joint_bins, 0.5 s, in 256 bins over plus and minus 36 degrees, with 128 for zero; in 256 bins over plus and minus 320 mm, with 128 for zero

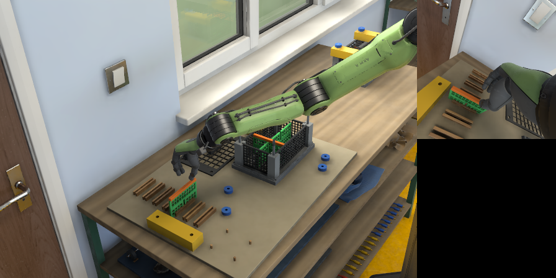R joints 28 44 54 -71 73, 498 -654 131, 9 -7 -99, 1 -100 8, 26, tips 15 27 125, 24 67 125, 6 67 126, -10 40 66. Torso joints 836. Base. Camera 1342 191 1037, -62 -55 -55, -63 77 -6

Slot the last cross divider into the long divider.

128 128 130 126 128 68 128 128 128 128 128 128 128 128 128 128 128 128 117 128 128 128
